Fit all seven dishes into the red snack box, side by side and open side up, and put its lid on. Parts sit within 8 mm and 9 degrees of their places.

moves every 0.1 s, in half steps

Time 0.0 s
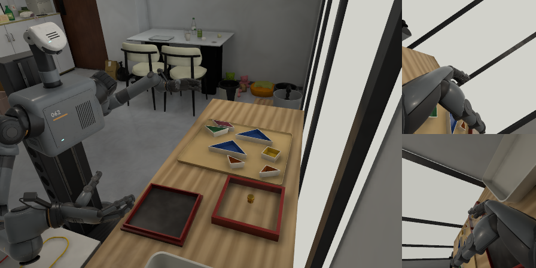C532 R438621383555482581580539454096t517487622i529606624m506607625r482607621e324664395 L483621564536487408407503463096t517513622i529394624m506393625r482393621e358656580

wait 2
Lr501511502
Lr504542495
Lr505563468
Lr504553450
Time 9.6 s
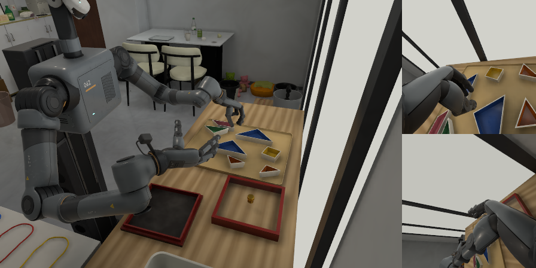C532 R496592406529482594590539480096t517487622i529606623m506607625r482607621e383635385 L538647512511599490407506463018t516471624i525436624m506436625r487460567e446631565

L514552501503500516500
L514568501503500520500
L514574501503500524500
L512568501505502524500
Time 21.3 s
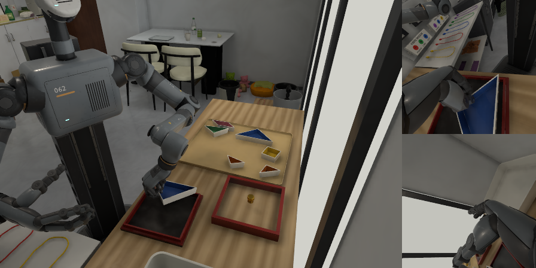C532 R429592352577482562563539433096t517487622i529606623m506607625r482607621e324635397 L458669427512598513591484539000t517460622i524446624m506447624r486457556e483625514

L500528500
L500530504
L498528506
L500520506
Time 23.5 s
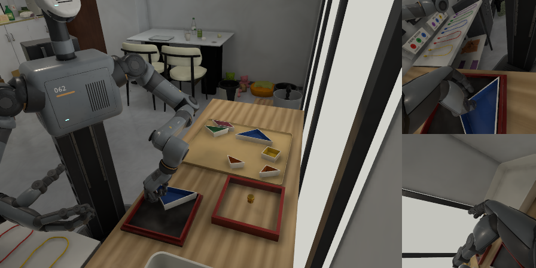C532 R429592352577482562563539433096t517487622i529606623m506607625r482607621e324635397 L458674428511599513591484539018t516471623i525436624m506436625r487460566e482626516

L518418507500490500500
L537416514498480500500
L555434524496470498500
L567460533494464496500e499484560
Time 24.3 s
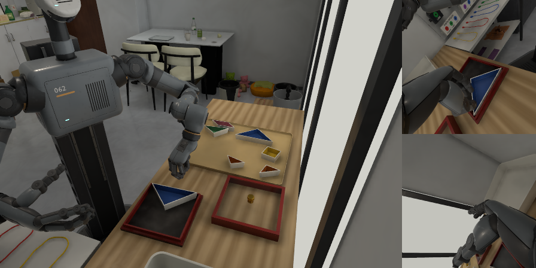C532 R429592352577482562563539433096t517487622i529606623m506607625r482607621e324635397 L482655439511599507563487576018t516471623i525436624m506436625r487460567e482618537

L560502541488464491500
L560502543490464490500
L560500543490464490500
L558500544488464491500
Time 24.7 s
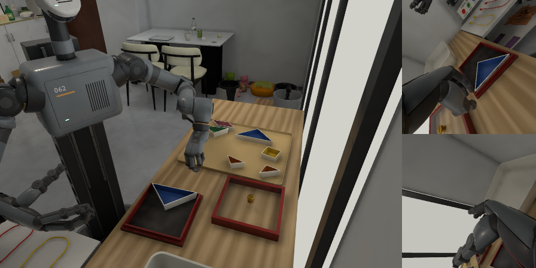C532 R429592352577482562563539433096t517487622i529606623m506607625r482607621e324635397 L493655447516599502543491590018t516471623i525436624m506436625r487460567e475616551

L556502546490464492500
L556502548492464492500
L558500548492462494500
L556500550492462496500
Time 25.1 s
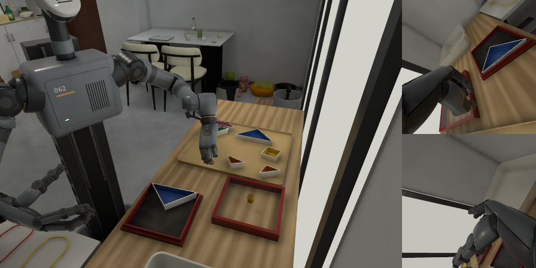C532 R429592352577482562563539433096t517487622i529606623m506607625r482607621e324635397 L506655457521598500516497599018t516471623i525436624m506436625r487460567e465616561

L556502552494462498500
L554502552496462500500
L552500552496462500500e464516510
L552500552496462500500
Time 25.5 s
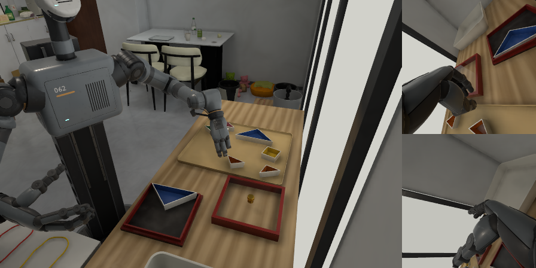C532 R429592352577482562563539433096t517487622i529606623m506607625r482607621e324635397 L519655469521598501484502599018t516471623i525436624m506436625r487460567e457618564

L550500554494462500500
L550500554494462498500
L548500554494462498500
L546502554496462500500
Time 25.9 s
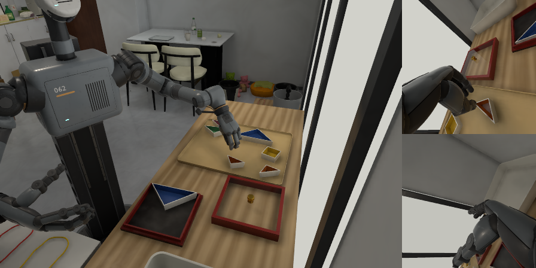C532 R429592352577482562563539433096t517487622i529606623m506607625r482607621e324635397 L529655480520598502460506592018t516471623i525436624m506436625r487460567e451621565

L546502552494462500500
L544500552494462498500
L544500554494462498500
L544500552494462498500
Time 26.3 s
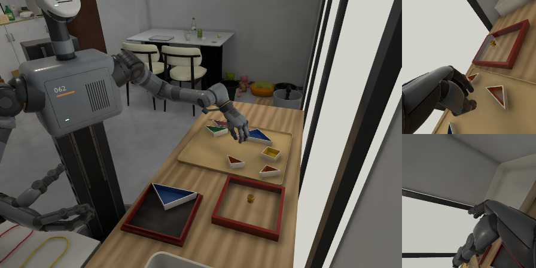C532 R429592352577482562563539433096t517487622i529606623m506607625r482607621e324635397 L540655493520598503433511574018t516471623i525436624m506436625r487460567e446625564

L542500552494462498500
L542500552494462500500
L542500550494462502500
L540502550494464506500
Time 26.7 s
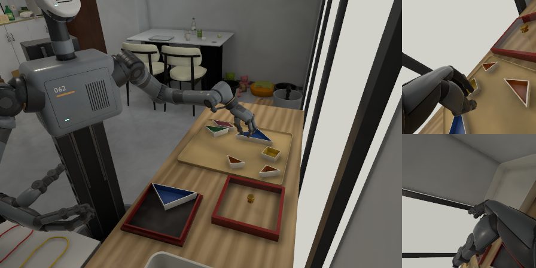C532 R429592352577482562563539433096t517487622i529606623m506607625r482607621e324635397 L550655504517598504415513551018t516471623i525436624m506436625r487460567e446629561

L540500550494464508500
L540500548494464510500
L540500546495464512500
L540500546495464514500
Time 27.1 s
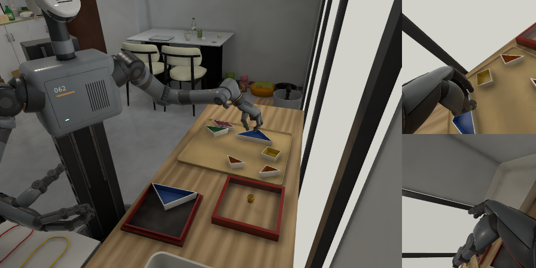C532 R429592352577482562563539433096t517487622i529606623m506607625r482607621e324635397 L558655514508600502404507526018t516471623i525436624m506436625r487460567e451630557

L540500546497466516500
L538502544497466516500
L538506544497466514500
L540510544497464514500
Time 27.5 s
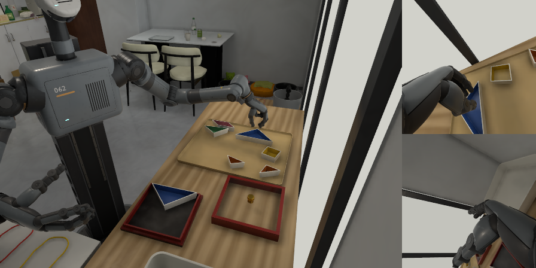C532 R429592352577482562563539433096t517487622i529606623m506607625r482607621e324635397 L567656524496600500400495500018t516471623i525436624m506436625r487460567e460629552

L540516544499464514500
L540528544499464512500
L540544544500466510500
L536550539500470506500
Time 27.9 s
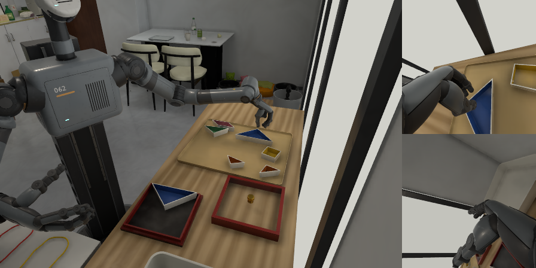C532 R429592352577482562563539433096t517487622i529606623m506607625r482607621e324635397 L575663534487599496405486473018t516471623i525436624m506436625r487460567e469626546

L527544529500476502500
L517528519502484500500
L506512508
hold
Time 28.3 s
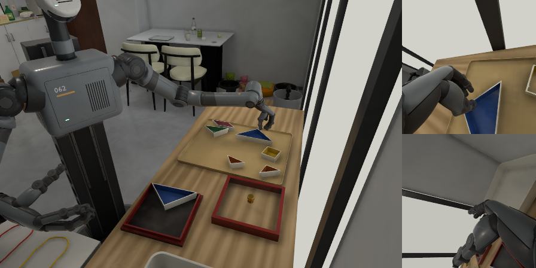C532 R429592352577482562563539433096t517487622i529606623m506607625r482607621e324635397 L579668538487599495408486464018t516471623i525436624m506436625r487460567e472625543

hold
hold
L498506502502500498500
L498514504t500498500i500501500m500501500
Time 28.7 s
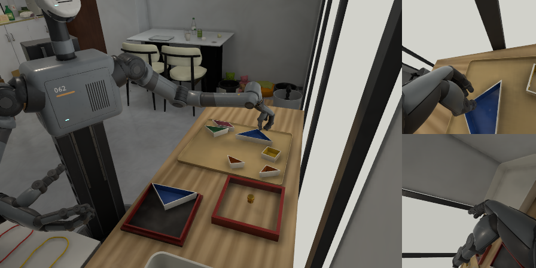C532 R429592352577482562563539433096t517487622i529606623m506607625r482607621e324635397 L578669538488599496408487464018t516471623i525436624m506436625r487460567e472626543

L498524502t501496499m500503499
L500532500t500498500m500503500
L500532500t500496500i500504500m500505500
L500522498m500505500
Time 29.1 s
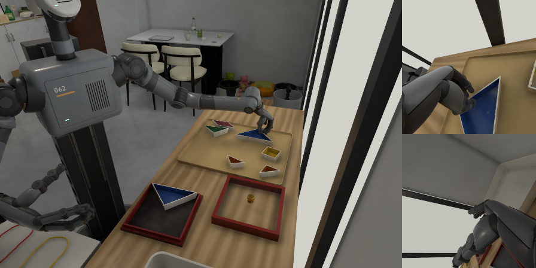C532 R429592352577482562563539433096t517487622i529606623m506607625r482607621e324635397 L578675538488599496408487464011t517467623i525439624m506441625r487460567e471627542

L500512500t500496500i500504500m500505500
Lt500496500i500504500m500505500
Lt500496500i500504500m500505500
Lt500496500i500504500m500505500
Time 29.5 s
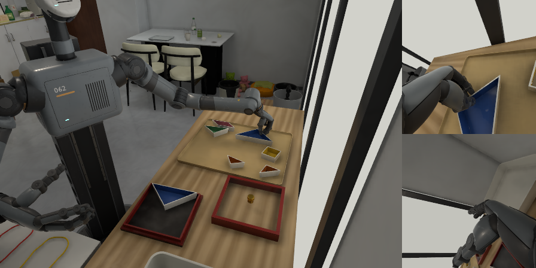C532 R429592352577482562563539433096t517487622i529606623m506607625r482607621e324635397 L578676538488599496408487464002t517463624i524444624m506446625r487460567e471627542

Lt500501500i500504500m500500499
L498498500i500504500m500500499
L498494500t501490497i500503499m500506497
L500486500t503475490i499510495m500514494r500500498
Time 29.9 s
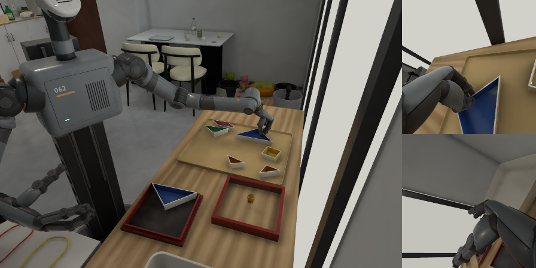C532 R429592352577482562563539433096t517487622i529606623m506607625r482607621e324635397 L578675538488599496408487464000t517463623i524446624m506447624r487460567e471627542

L500470500t505463481i499516491m500519490r500500497
L500458500t506462479i499518490m500519488
L500450500m500518489r500500497
L500450500r500500497
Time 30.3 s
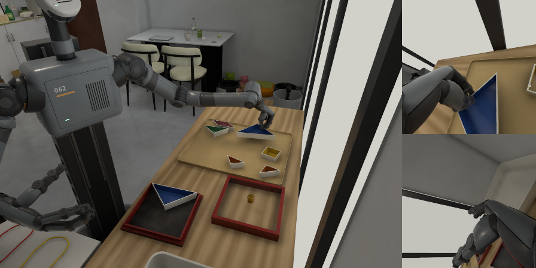C532 R429592352577482562563539433096t517487622i529606623m506607625r482607621e324635397 L578666538488599496408488464000t517461623i524447624m506449624r487460563e471626543

L500468500500500500500
Lr500500497
hold
hold
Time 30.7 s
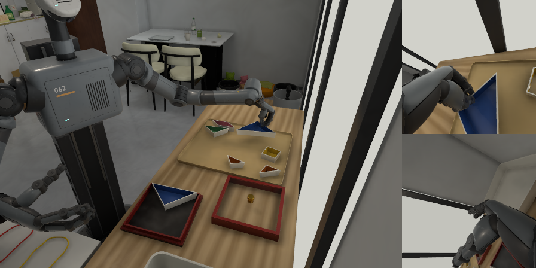C532 R429592352577482562563539433096t517487622i529606623m506607625r482607621e324635397 L578664538488599496408488464000t517461623i524447624m506449624r487460560e472625544

L492486490500504500500r500499498
L481472477500508500500
L464460457500514500500
L451456440498520502500i499518491r500499498
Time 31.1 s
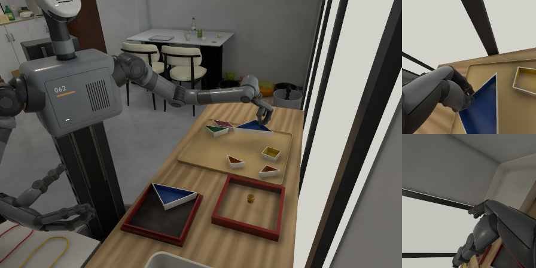C532 R429592352577483562563539433096t517487622i529606623m506607625r482607621e324635397 L573658531489599497405488471000t517461623i524447624m506449624r487459558e469627545

L443464426498526502500e473512515
L436476419498530502500
L434490415498530504500
L434496413498530504500
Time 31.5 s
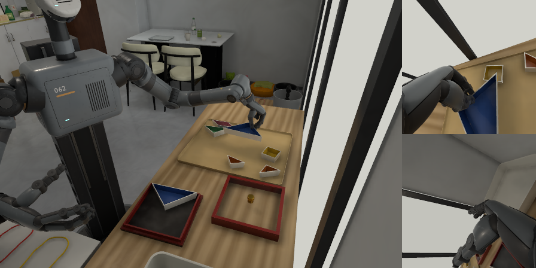C532 R429592352577482562563539433096t517487622i529606623m506607625r482607621e324635397 L559654514487599499401487492000t517461623i524447624m506449624r487458556e463630548

L436498409498530502500
L436498411500530502500
L434500411500530504500
L434498411498530504500
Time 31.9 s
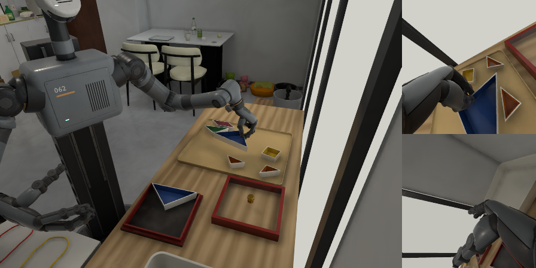C532 R429592352577482562563539433096t517487622i529606623m506607625r482607621e324635397 L545654494486599503402486515000t517461623i524447624m506449624r487458556e459633547

L434498411498530504500e494506494
L436498411498530502500
L434498413498528502500
L432498413498528502500
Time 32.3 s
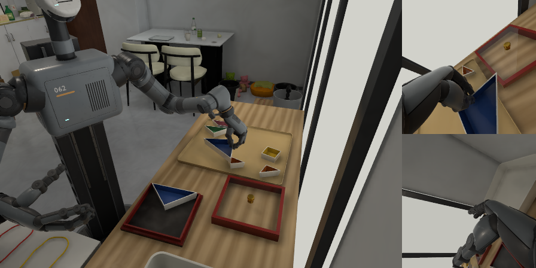C532 R429592352577482562563539433096t517487622i529606623m506607625r482607621e324635397 L530654475486599505408485536000t517461623i524447624m506449624r487458556e457635545

L432498413500528504500
L430500415500528504500
L430498417500528502500
L428498419500526502500
